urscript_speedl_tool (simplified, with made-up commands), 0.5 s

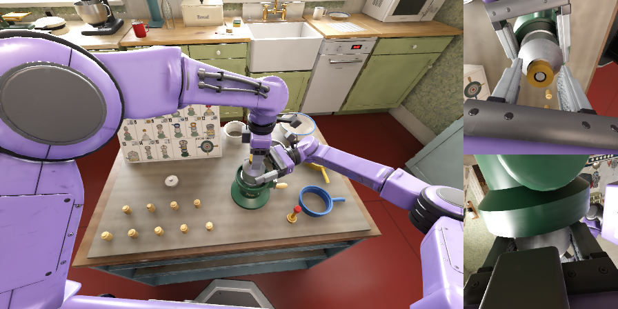R 71 490 348, -93 12 -34, 34 0 -94, 72. L 73 426 348, 0 100 0, -4 0 -100, 50. Base. Camera 642, 0 76 65, 100 0 0

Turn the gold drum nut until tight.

right: speedl(in_tool([0.000, 0.000, 0.000, 0.00, 0.00, 0.00]), a=5)
right: rq_move(88)
left: speedl(in_tool([0.000, 0.000, 0.001, 0.00, 0.00, -0.06]), a=5)
left: rq_move(229)
set_base([0.000, 0.000, 0.000])
